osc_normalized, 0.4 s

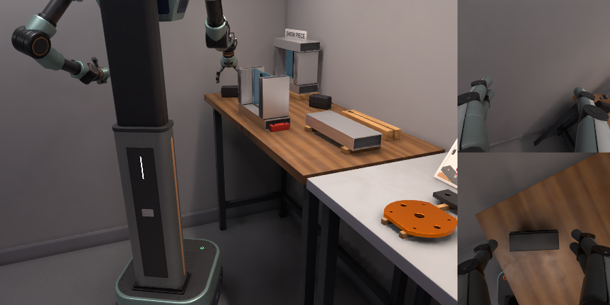R 664 -201 970, 33 2 -94, 7 -100 0, 119, tips 0 -68 145, 12 68 146, -12 67 146. L 379 333 1057, 98 0 -20, 8 -94 34, 126, tips 0 75 145, 12 -74 147, -12 -74 147. Base. Camera -1411 -546 1386, 92 16 -37, 16 -99 -4

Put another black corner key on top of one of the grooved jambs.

[-0.017, -0.008, -0.195, 0.000, 0.000, 0.000, -0.58, 0.000, 0.075, 0.000, 0.000, -0.076, 0.000, 0.000, -0.074, -0.002, 0.000, 0.000, 0.000, 0.000, 0.000, 0.000, -1.00, 0.000, 0.000, 0.000, 0.000, 0.000, 0.000, 0.000, 0.000, 0.000, 0.000, 0.000, 0.000]
